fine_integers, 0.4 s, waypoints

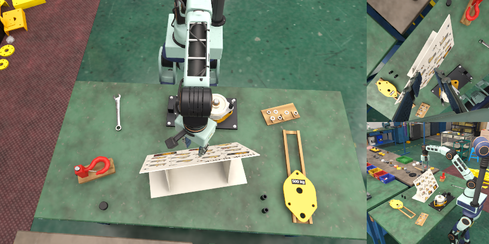R 637 54 341, 0 1 -100, -52 -86 -1, 42. Base. Camera 918 51 1096, -44 -5 -90, -6 100 -2
63672,5405,34064,-30156,8421,-10,4153,0,0,0

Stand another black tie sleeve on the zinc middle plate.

63669,5473,34061,-30124,8575,1,4153,0,3937,0
